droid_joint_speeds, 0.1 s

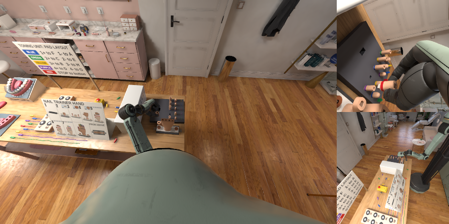R joints -22 11 110 -49 -94 8, 585 21 1027, -6 -57 -82, 97 -22 8, 5, tips 19 40 148, 21 73 150, 8 54 76, -14 52 68. Torso joints 752. Base. Head -6 55. Camera 102 -7 1722, 57 -6 -82, -10 -99 0

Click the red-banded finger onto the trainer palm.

[-0.10, 0.08, -0.11, -0.30, -0.49, 0.44, 1.00, 0.000, 0.000, 0.000, 0.000, 0.000, 0.000, 0.000, 0.000, 0.000, 0.000, 0.000, 0.000, 0.000, 0.000, 0.000, 0.00, 0.00, 0.00]
